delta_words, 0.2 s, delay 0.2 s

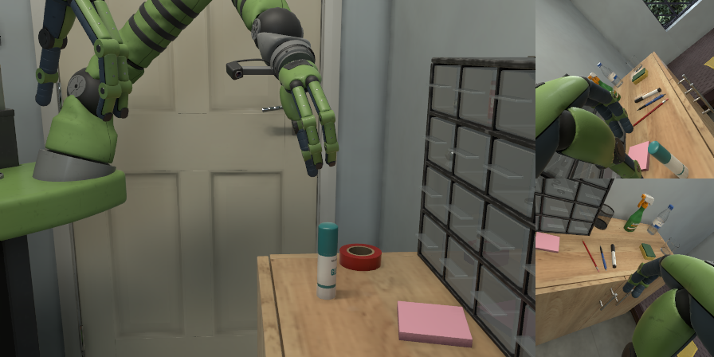R -196 49 542, 0 100 0, 74 0 -67, 118, tips 15 -28 141, 23 110 144, 6 110 144. L 66 143 688, 24 91 -33, -11 36 93, 60, tips 15 0 145, 23 -75 144, 6 -76 144. Camera 309, 0 23 97, 100 0 0

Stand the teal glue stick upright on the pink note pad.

R left 1 L left 6 down 34 near 54 tipnear 4 cw 8 tipright 5 close 10t500495501i500499500m501499500
